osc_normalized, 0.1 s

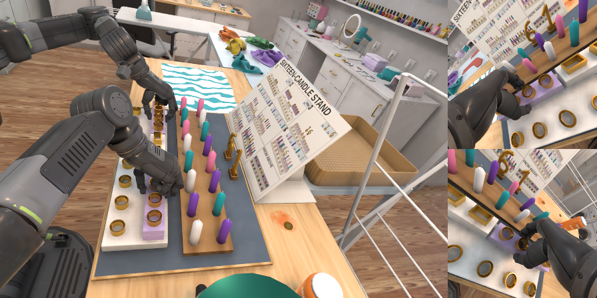R 493 -134 63, -8 -5 -100, 100 1 -8, 34, tips 15 22 124, 24 71 126, 6 71 126, -10 43 56, -22 42 51. L 491 159 67, 0 -1 -100, -100 -2 0, 34, tips 15 -22 124, 24 -70 126, 7 -71 125, -10 -43 56, -22 -42 51. Base. Camera 492 -510 508, 26 74 -62, 96 -17 20

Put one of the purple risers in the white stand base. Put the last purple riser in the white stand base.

[0.000, 0.000, -0.007, 0.000, 0.000, 0.000, 0.59, -0.002, -0.047, 0.020, 0.003, 0.027, 0.007, 0.002, 0.027, 0.012, 0.000, 0.000, 0.000, 0.000, 0.000, 0.000, 0.001, -0.003, -0.003, 0.000, 0.000, 0.000, 0.60, -0.005, 0.047, 0.019, 0.004, -0.029, 0.006, 0.000, -0.023, 0.007, 0.000, 0.000, 0.000, 0.000, 0.000, 0.000, 0.000, 0.000, 0.000]
